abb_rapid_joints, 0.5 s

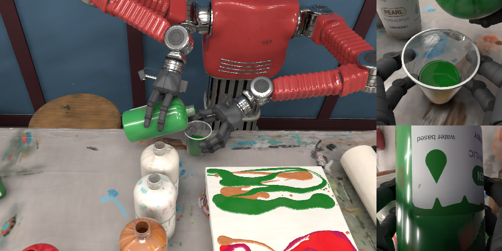R joints -20 123 44 130 -110 73 87, 570 -328 118, 62 -23 -75, -72 20 -66, 82, tips 19 -48 146, 18 50 146, -18 42 146, -18 -40 146. L joints 110 13 -102 107 -151 32 -19, 558 -214 54, 43 -80 -42, -88 -47 -1, 62, tips 18 40 146, 18 -38 147, -18 -35 147, -18 37 146. Torso joints 202. Camera 1253 -296 752, -73 6 -68, 3 100 5
T_ROB_R: MoveAbsJ [-20.2,122.5,44.2,129.5,-110.4,72.6,86.9], vmax, fine, tool0;
T_ROB_R: g_MoveTo 82.0;
T_ROB_R: Set_thumb [18.5,-48.3,146.4];
T_ROB_R: Set_index [18.4,49.7,146.4];
T_ROB_R: Set_middle [-18.4,41.9,146.1];
T_ROB_R: Set_ring [-18.4,-40.4,146.0];
T_ROB_L: MoveAbsJ [109.5,13.4,-102.2,106.6,-151.2,32.2,-18.7], vmax, fine, tool0;
T_ROB_L: g_MoveTo 61.9;
T_ROB_L: Set_thumb [18.4,40.3,146.5];
T_ROB_L: Set_index [18.4,-37.6,146.5];
T_ROB_L: Set_middle [-18.4,-35.3,146.5];
T_ROB_L: Set_ring [-18.4,36.6,146.5];
Set_torso [201.7];

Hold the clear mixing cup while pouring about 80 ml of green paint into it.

T_ROB_R: MoveAbsJ [-17.8,111.0,45.4,125.3,-101.4,64.6,79.2], vmax, fine, tool0;
T_ROB_R: g_MoveTo 67.0;
T_ROB_R: Set_thumb [18.0,-9.7,138.4];
T_ROB_R: Set_index [18.4,-3.6,131.4];
T_ROB_R: Set_middle [-18.4,-6.3,130.1];
T_ROB_R: Set_ring [-18.4,6.1,130.0];
T_ROB_L: MoveAbsJ [109.5,13.4,-102.2,106.7,-151.3,32.2,-18.6], vmax, fine, tool0;
T_ROB_L: g_MoveTo 47.4;
T_ROB_L: Set_thumb [18.4,36.1,146.2];
T_ROB_L: Set_index [18.4,-30.0,145.7];
T_ROB_L: Set_middle [-18.4,-28.4,145.7];
T_ROB_L: Set_ring [-18.4,29.3,145.7];
